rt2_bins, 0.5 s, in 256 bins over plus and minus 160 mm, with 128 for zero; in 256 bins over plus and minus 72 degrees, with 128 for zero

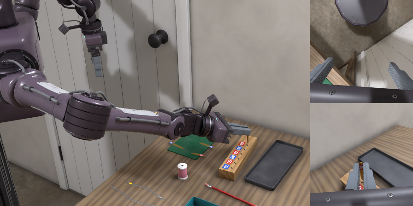R 704 -292 88, 94 3 -34, 3 -100 -1, 7. L 307 20 238, 0 0 -100, 0 100 0, 110. Camera 230 -1342 808, 17 86 -47, 97 -23 -7

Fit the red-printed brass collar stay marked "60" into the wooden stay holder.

0 128 129 122 127 128 123 255 128 128 128 128 128 128 0
